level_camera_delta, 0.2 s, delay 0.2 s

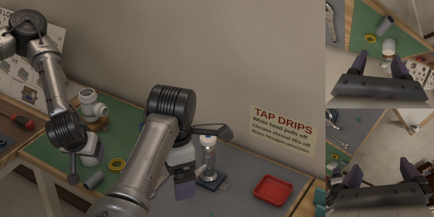R -16 695 697, 0 100 0, 29 0 -96, 94. L -259 874 980, 13 86 49, -97 0 25, 62. Base. Camera 1003, -4 60 80, 100 6 0

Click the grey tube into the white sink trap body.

R500500500 L481551486509544496500 B500500500
